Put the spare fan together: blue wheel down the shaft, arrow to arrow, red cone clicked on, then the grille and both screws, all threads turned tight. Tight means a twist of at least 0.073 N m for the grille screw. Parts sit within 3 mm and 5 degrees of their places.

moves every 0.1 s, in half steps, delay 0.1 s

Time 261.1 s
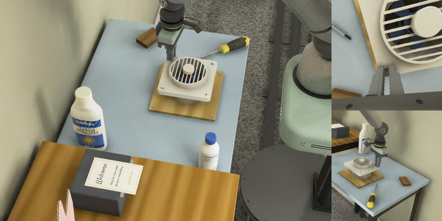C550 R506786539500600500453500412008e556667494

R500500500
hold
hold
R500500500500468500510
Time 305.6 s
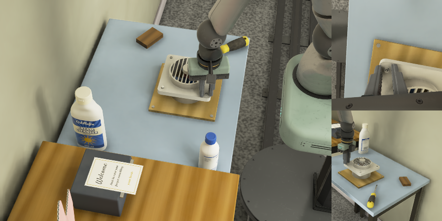C550 R531786501500600500404500472016e579651513

R500500500500408500500
R500500500500430500484
R500500500500488500500
R500500500500548500500
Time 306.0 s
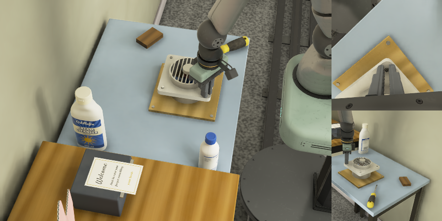C550 R531786501500600500428500431008e579652516

R500502500500586500500
R500502500500602500500
R500502500500608500500
R500502500500608500500
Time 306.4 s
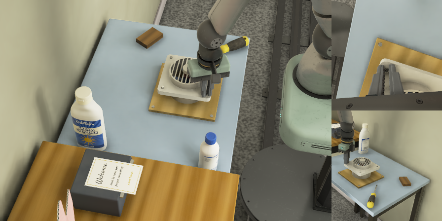C550 R531786501500600500401500489008e579652513

R500502500500608500500
R500502500500608500500e501498472
R500502500500608500500
R500502500500608500500
